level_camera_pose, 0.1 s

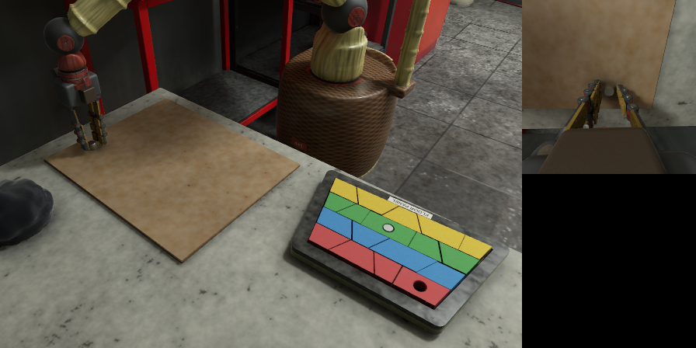R -432 668 935, -1 100 0, -59 -1 -81, 32. Base. Camera 709, 1 64 77, 100 -2 0
R392667484499600500441499419032 B500500500

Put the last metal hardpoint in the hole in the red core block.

R392667484499600500441499419014
